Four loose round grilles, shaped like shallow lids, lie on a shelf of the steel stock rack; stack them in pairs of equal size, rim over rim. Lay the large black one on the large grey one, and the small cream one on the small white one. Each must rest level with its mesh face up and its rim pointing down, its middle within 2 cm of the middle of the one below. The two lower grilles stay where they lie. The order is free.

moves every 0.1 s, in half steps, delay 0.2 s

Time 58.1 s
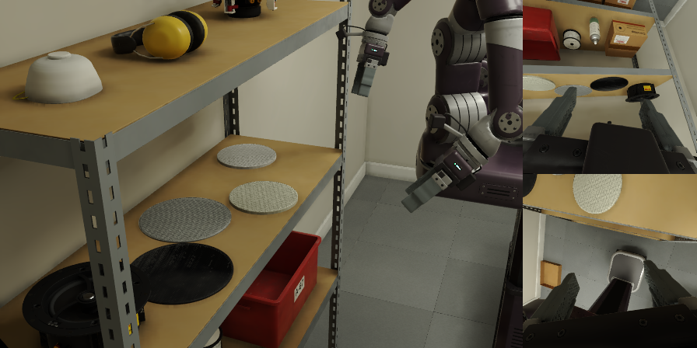C525 R563625635474594476500525597094e634533639 L568641510428570506470477407094e604538536

hold
L501502502502502499500
L504510505502506493500
L512524508505514485500
R500498503 L522538507507522472500
L534552499507528462500
L542564484500536452500e478516453
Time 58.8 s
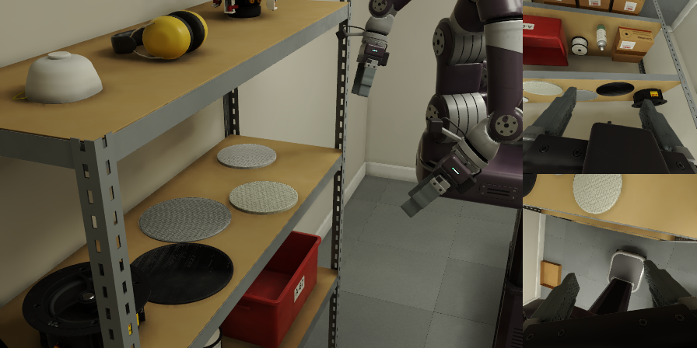C525 R563625635474594476500525597094e634533639 L570644511435575513462483409094e604539534

R500500500 L544570459491542444500e467522447
Re502500499 L532570424477546443500e454528445
L503566385461548449500e437532441
L451560354444550461500e420538445
L377548336430552481500
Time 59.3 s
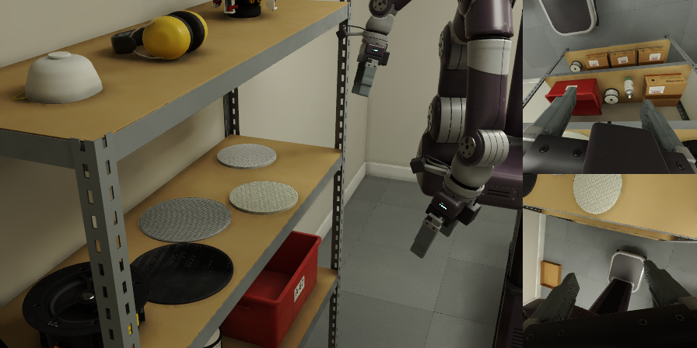C525 R563625635474593476500525597094e634533639 L579664497486597518426502433094e594546516

L290532349423554509500
L213516401431554539500
L167500481451556562500
L163488564473558572500
Re500498500 L190486644498560574500e390564541
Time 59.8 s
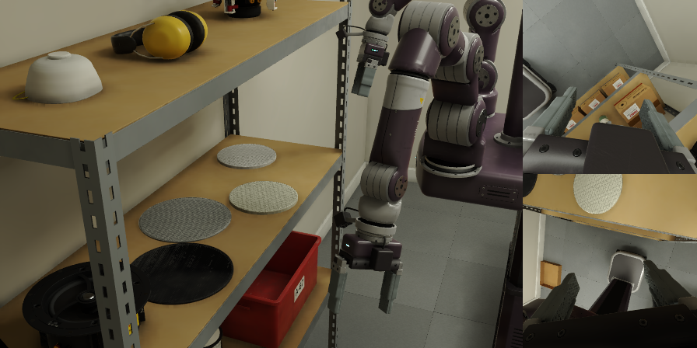C525 R563625635474594476500525597094e634533639 L532673466477593471408470476094e571558509

L245484689514560568500
L311484706525556553500
L370484694527550540500
L420488655524540527500
L459492605519528515500
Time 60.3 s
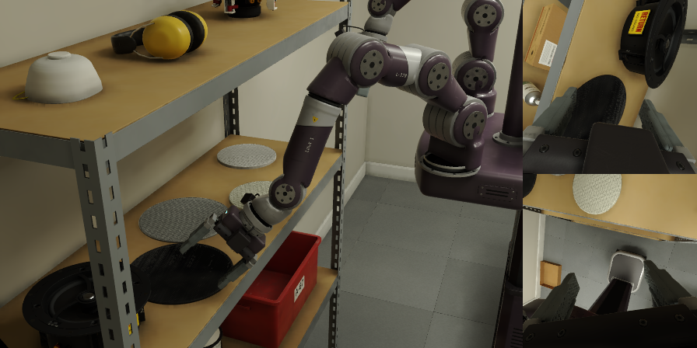C525 R562625636474594476500525597094e634533639 L464671505425566500434426512094e543573520

L485494550
L498494515504504505500
hold
hold
hold
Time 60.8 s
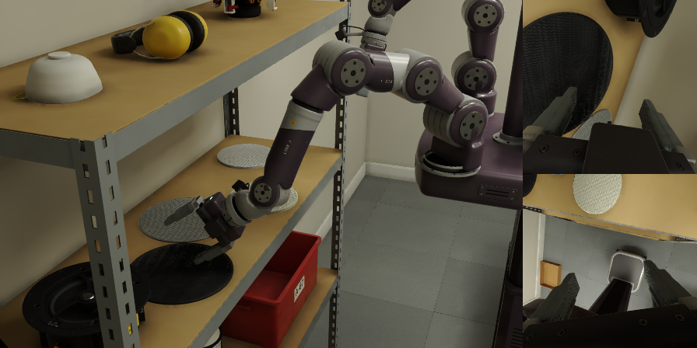C525 R563625635474594476500525597094e634533639 L456670524420558518444418513094e537578526

hold
hold
L507494502
hold
hold
hold
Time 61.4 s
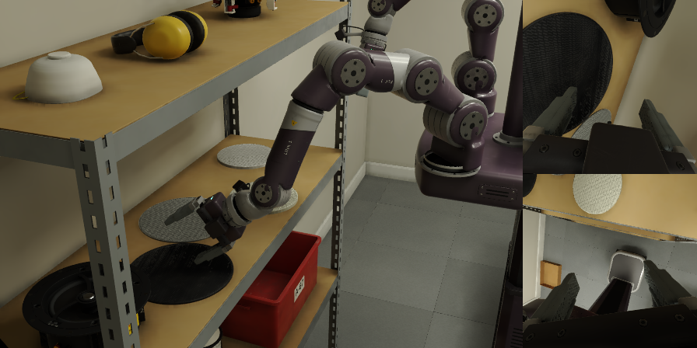C525 R562625635474594476500525597094e634533639 L456669523420557519444418513094e537578526

L501504502
L498514504500502500500
L497524505
L494528505
L495526504
L500516503
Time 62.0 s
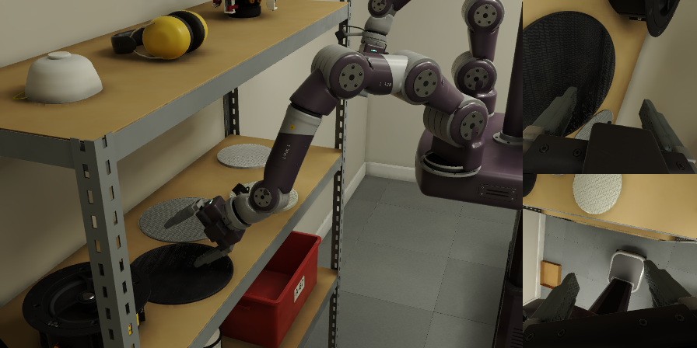C525 R563625635474594476500525597094e634533639 L455672524421558519444418514094e536581525

hold
L504498502
hold
hold
L503500500
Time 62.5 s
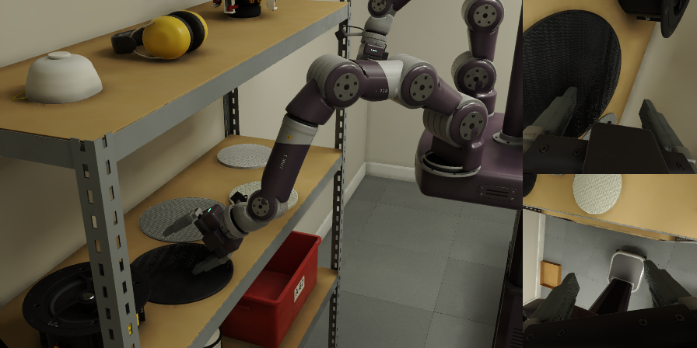C525 R563625635474594476500525597094e634533639 L454677524420557519444418514094e534584525

L503506500
L503510500
L504510502
L504504502
L504504502
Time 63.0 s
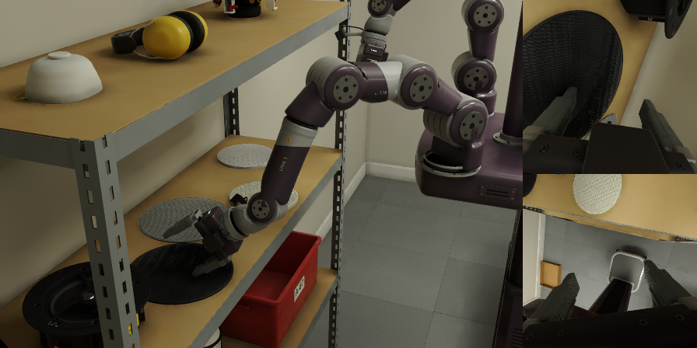C525 R562625635474594476500525597094e634533639 L454678524421558519444418514094e534586525

hold
hold
hold
L509504498
L517504495
L532504488
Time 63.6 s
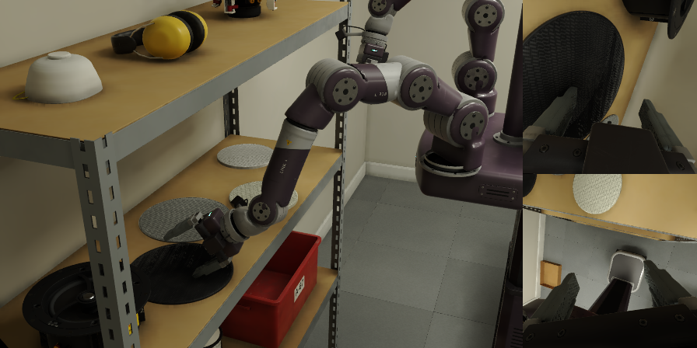C525 R563625635474594476500525597094e634533639 L454679524420557519444418514093e533586525

L545504485
L552504481
L551504479
L542504484
L533504489
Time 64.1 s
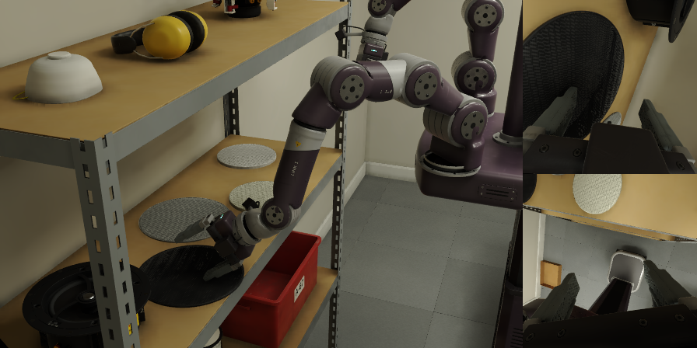C525 R563625636474594476500525597094e634533639 L461679521420557519445418513093e536584522

L522504494
hold
hold
L507492502
L511480501500500500500
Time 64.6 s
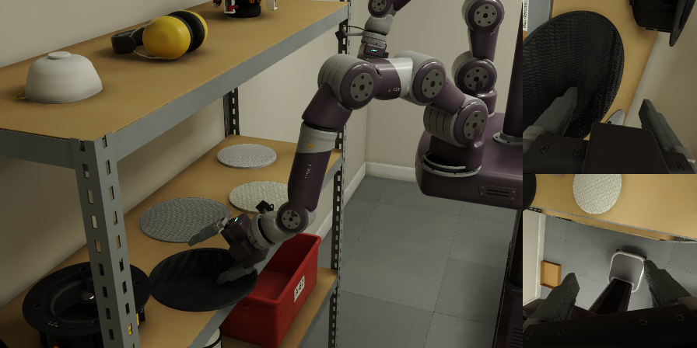C525 R563625636474594476500525597094e634533639 L468679518420557519445418513093e539583519

L536478498501500507500
L564486494503500513500
L587492490504500520500
L599494488505500524496
L600500489508500527500
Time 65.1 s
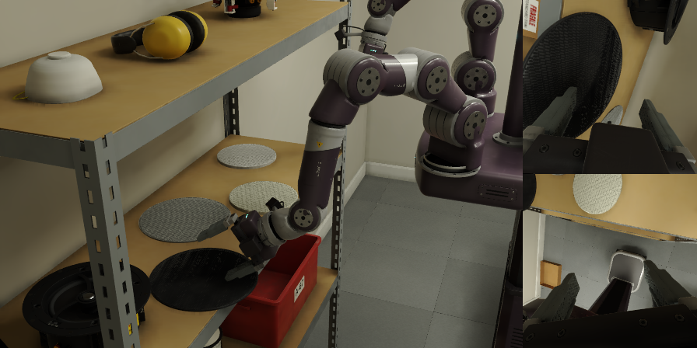C525 R562625635474594476500525597094e634533639 L474676518418553520448415512094e542580517

L590510490508500530487
L561528494508500533500
L534544497509500535486
L518554500510500536500
L514554501508500536494
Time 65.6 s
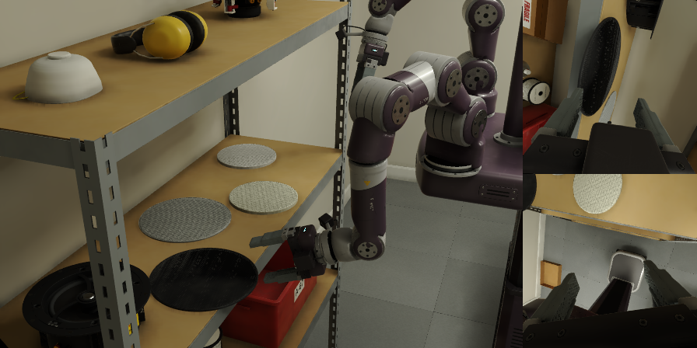C525 R563625635474594476500525597094e634533639 L496678515407531522470405507077e551592502

L514546501507500529500
L513532502506500522500
L510516502
hold
L501498502
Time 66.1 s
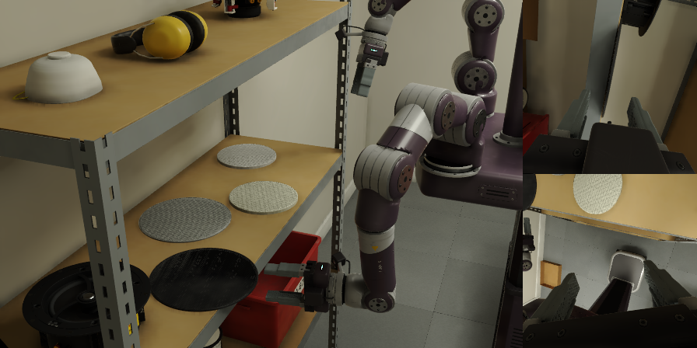C525 R563625635474594476500525597094e634533639 L499691514403502524498400500057e554623497

hold
hold
hold
hold
L498500501
hold
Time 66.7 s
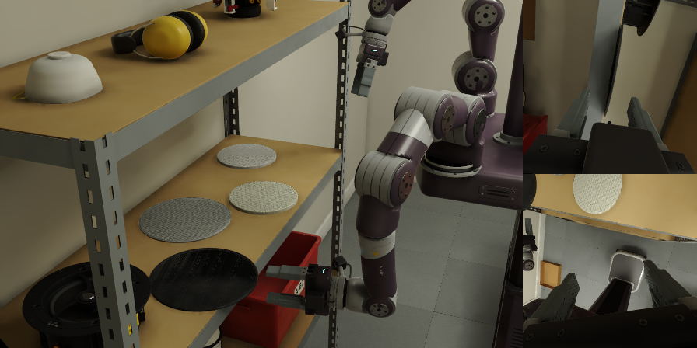C525 R563625635474594476500525597094e634533639 L499691514403501523498400500057e554622497

hold
hold
L488494505500500503490
L475492508501500504478
L467494511
L465496509498498501491
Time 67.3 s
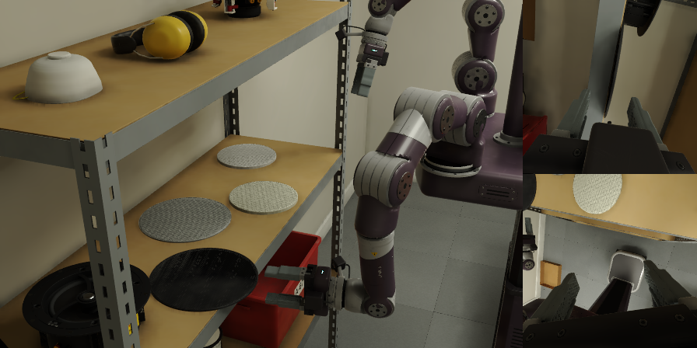C525 R563625635474594476500525597094e634533639 L498691514403501523499400500055e553623498

L470496508
L478496509500500500500
L490496506
hold
hold
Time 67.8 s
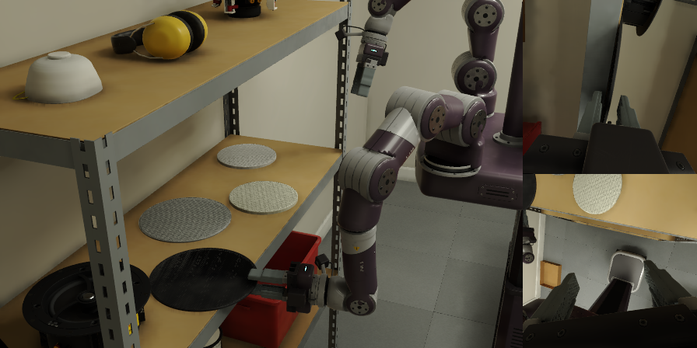C525 R563625635474594476500525597094e634533639 L489691517403499523501400500026e547623503

L503498500500500500474
hold
L501498502
hold
L501494502
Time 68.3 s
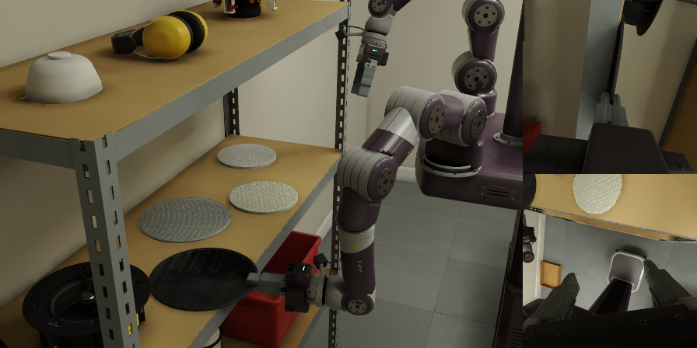C525 R563625635474594476500525597094e634533639 L489691516403500523500400500004e547623503

L501480502
L503460500
L503434500
L501416504
L497408518
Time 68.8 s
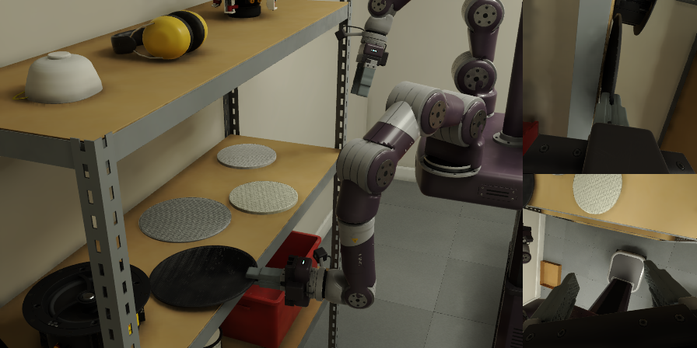C525 R562625635474594476500525597094e634533639 L489686516403500523500400500004e547619503

L493414535498500501500
L485434561499500498500
L477458586499502496500
L474478600499502496500
L473488606499502493500
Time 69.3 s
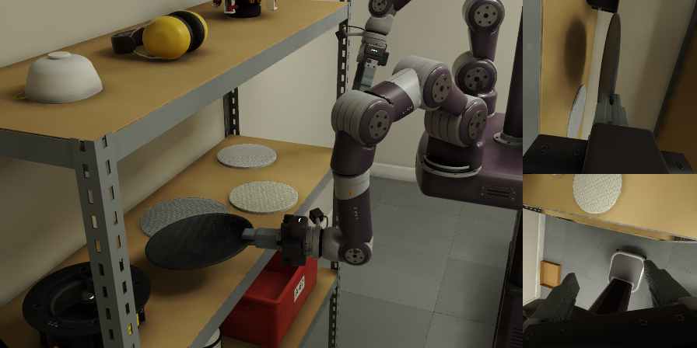C525 R563625635474594476500525597094e634533639 L487666525402503522497400501004e544597510

L473492606499502493500
L473490606499502493500
L476490606499502493500
L478490605499502493500
L479494601498502494500
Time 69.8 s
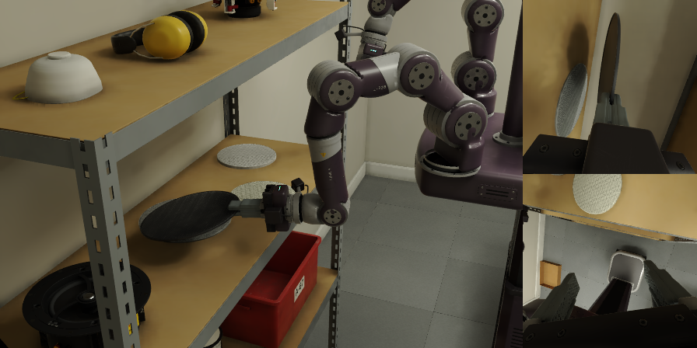C525 R562625635474594476500524597094e634533639 L479664552403512522489401503004e535590536

L478498596498502494500
L480506587500502494500
L484512575500502494500
L489514555
L493510535499502498500
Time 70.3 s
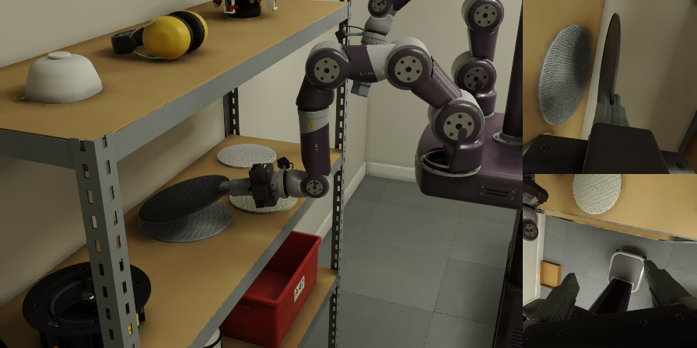C525 R563625636474594476500525597094e634533639 L472666579404519522481402504004e534586564

L498504515
hold
hold
hold
hold
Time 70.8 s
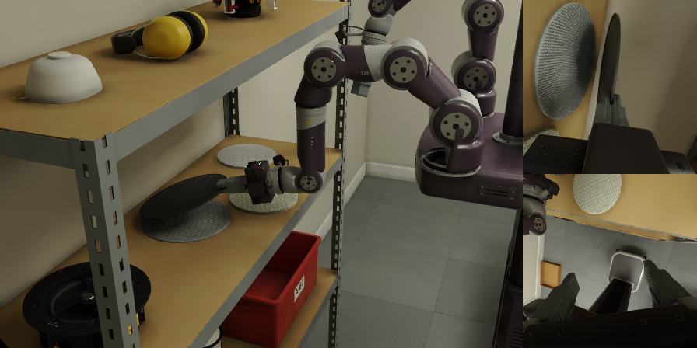C525 R563625636474594476500525597094e634533639 L471667583405521522480402505004e535587568

hold
L504496499
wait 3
L500516497501500504500
L497534497
L499534496
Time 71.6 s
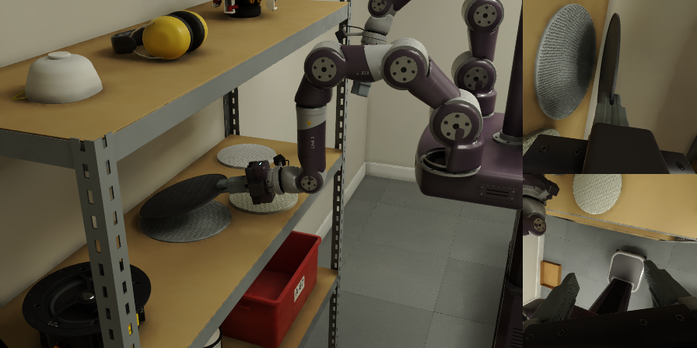C525 R563625636474594476500525597094e634533639 L471667583405521522480402505004e534589568

L500520497502500499518
L503508500499500493500
L503502500497500487529
L500500500494500481500
L500500500493500474528
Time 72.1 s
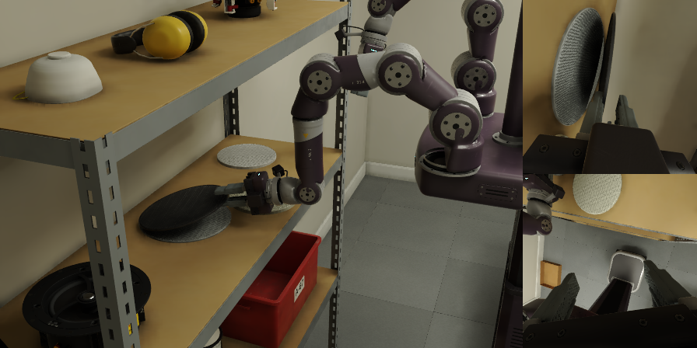C525 R562625636474594476500525597094e634533639 L470674583405521523479402505022e532593568

L496502501492500467500
L496504501492500467516
L496508501492500467500
L500510500493500471500
L509508498495500483500
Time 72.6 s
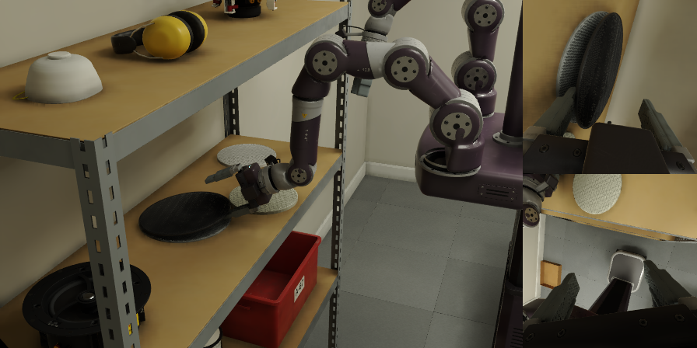C525 R563625636474594476500525597094e634533639 L469675583413544521457410510094e535582567

L517506495
L520506496
L519506497
L521502497
L527496495
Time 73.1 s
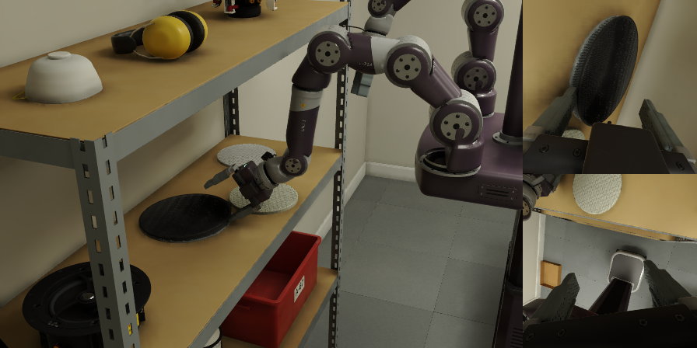C525 R563625636474594476500525597094e634533639 L471678582420556519445417513094e536579567

L536480492
L543468489
L542464490
L533470492
L520482496
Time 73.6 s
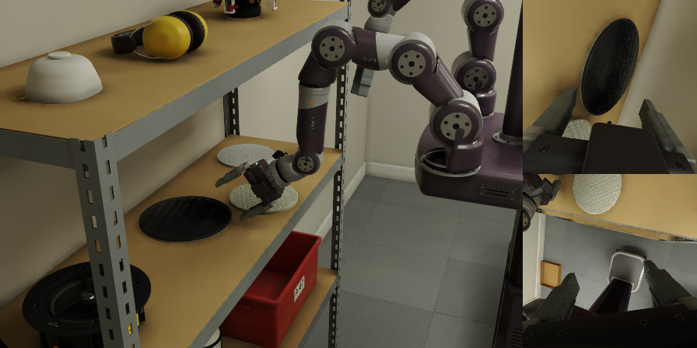C525 R562625636474594476500525597094e634533639 L479675581420556519445417513094e539575566

Le500492500
hold
hold
hold
hold
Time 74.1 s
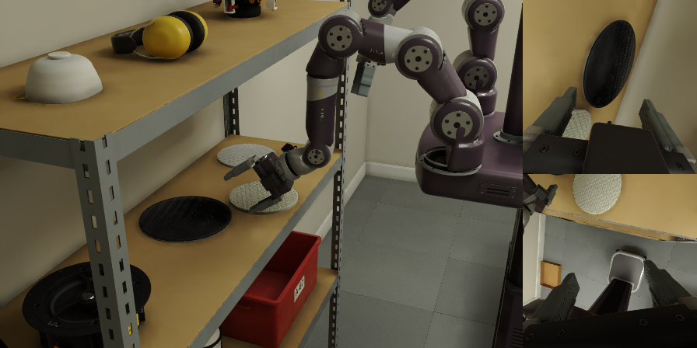C525 R563625636474594476500525597094e634532639 L483671580420556519445417513094e541571566

hold
hold
L503498500
hold
hold
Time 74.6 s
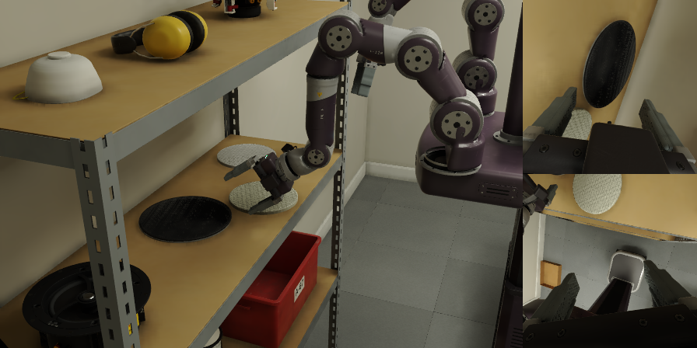C525 R563625636474594476500525597094e634532639 L483671580420556519445417513094e541571566

hold
L508488515500508500500
L515478532502516499500
L522466550502524499500
L529460563501530502500
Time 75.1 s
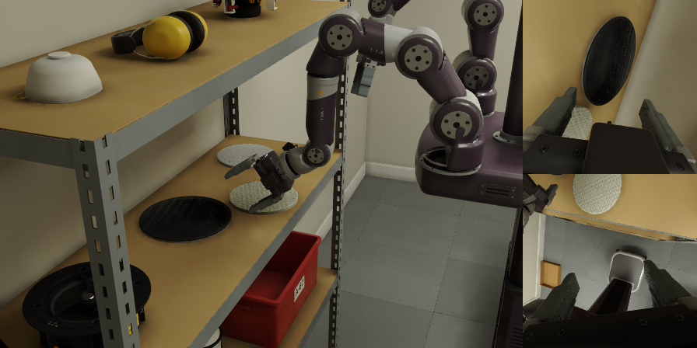C525 R563625636474594476500525597094e634532639 L484670582421557522445418515094e542570566

L531458569501534502500
L532458567502536499500
L533458564502536499500
L534460560500536500500
L534462560500536500500
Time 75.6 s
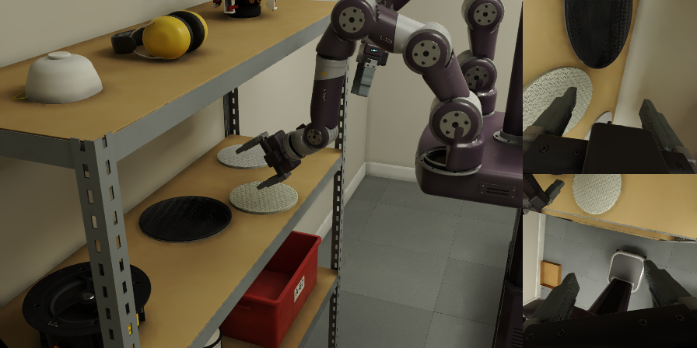C525 R563625636474594476500525597094e634532639 L492659599431557545452418530094e550560567

L537462561500536500500
L536462559500536500500
L535466555499534498500
L528472544499528498500
L521480530500520500500
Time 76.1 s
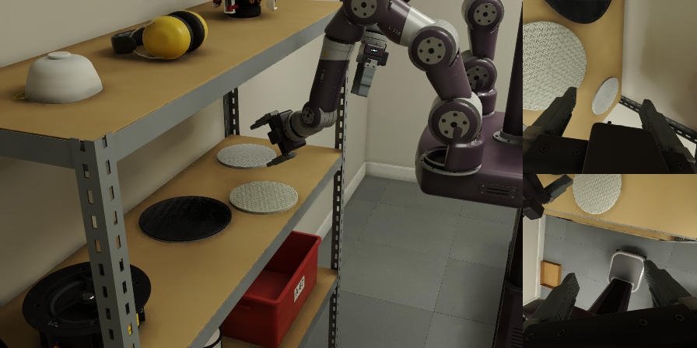C525 R563625636474594476500525597094e634532639 L500651613446557562462418543094e555555568

L512488514
L505494503500504500500
hold
hold
hold
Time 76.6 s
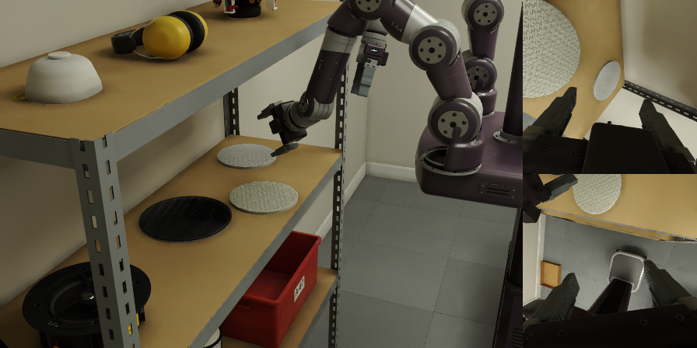C525 R563625636474594476500525597094e634532639 L503648618454558567467418547094e557552568

hold
L503500500
L501500502
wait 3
R503502500e502508499 L503502497e497504500
R503516500e502520499 L503514497e497516500
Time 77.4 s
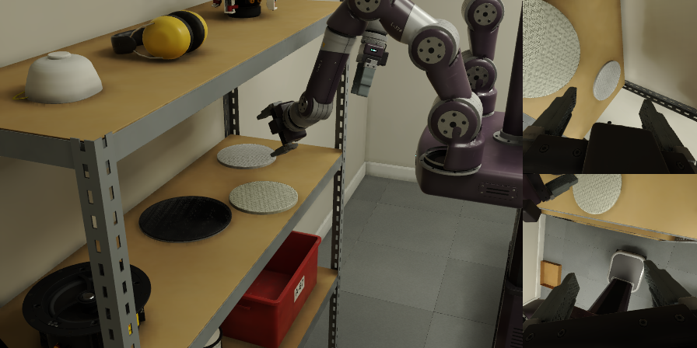C525 R563625636474594476500525597094e634532639 L503648619454558568467418547094e557552568

R502534499e500536500 L503532500e498534501
R503546497e497544500 L503546500e497548503
R503552500e496546501 L503554500e494554502
R503552500e496544501 L502550499e494552502
R502546499e497544500 L503546500e497546500
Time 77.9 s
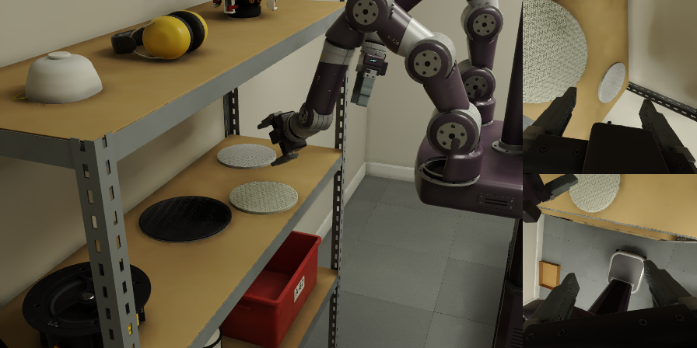C525 R563633636474594476500525597094e633539639 L503656619454558567467418547094e556558569

R502534499e504544499 L502534499e506540498
R503518500e510534499 L503518500e510526496
R504504499
hold
hold
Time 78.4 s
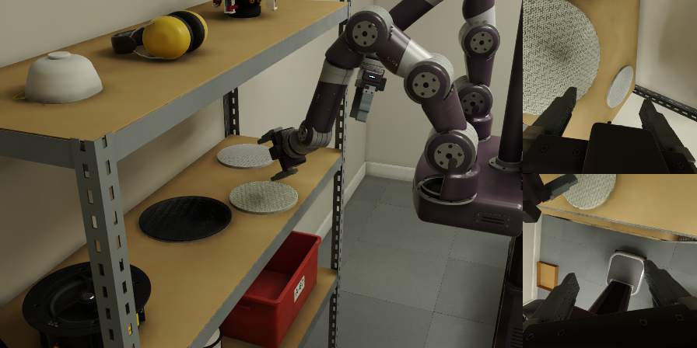C525 R563642636474594476500525597094e634550639 L503665619454558568467418547094e556569568

L502500499
hold
L494508502
L484518506500500503500
L480532507
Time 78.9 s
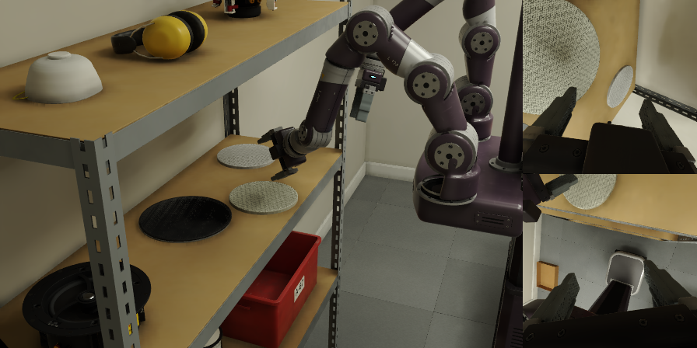C525 R563642636474594476500525597094e634550639 L502666619454558568467418547094e556570569

L484542506
L490538504
L496526501
L500512500
hold
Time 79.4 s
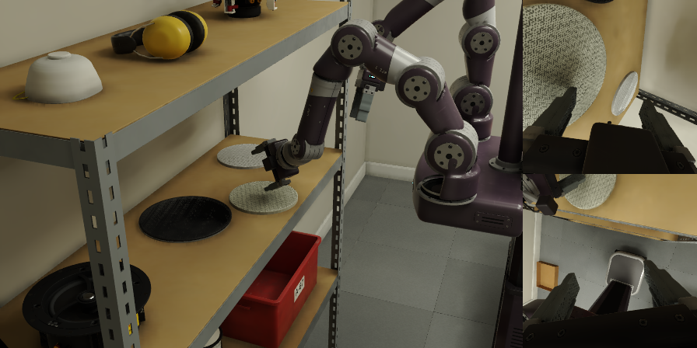C525 R562642636474594476500525597094e634550639 L498674620454557568468418547094e550576571

hold
hold
hold
L502504499
L503508500
L503508500
